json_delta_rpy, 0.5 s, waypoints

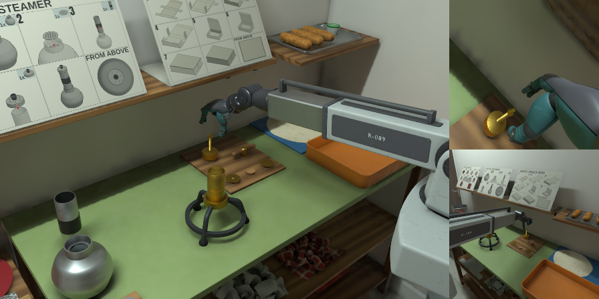R 847 -133 947, 24 -9 -97, 97 -8 24, 74, tips 15 3 122, 24 91 122, 7 92 123, -9 32 78, -18 33 70. Base. Camera 21 998 1709, 48 -71 -52, -82 -58 3

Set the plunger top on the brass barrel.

{"arm": {"position": {"x": 11.4, "y": -0.1, "z": -77.4}, "rotation": {"roll": 1.0, "pitch": 15.0, "yaw": 0.2}, "thumb": {"thumb_x": 0.1, "thumb_y": 0.0, "thumb_z": 0.0}, "index": {"index_x": 0.0, "index_y": 0.2, "index_z": -0.2}, "middle": {"middle_x": 0.0, "middle_y": -0.7, "middle_z": 0.0}, "ring": {"ring_x": -0.1, "ring_y": 0.0, "ring_z": -1.1}, "little": {"little_x": 0.2, "little_y": 0.2, "little_z": 0.5}}, "base": {"forward": 0.0, "left": -0.1, "turn_left": 0.0}}
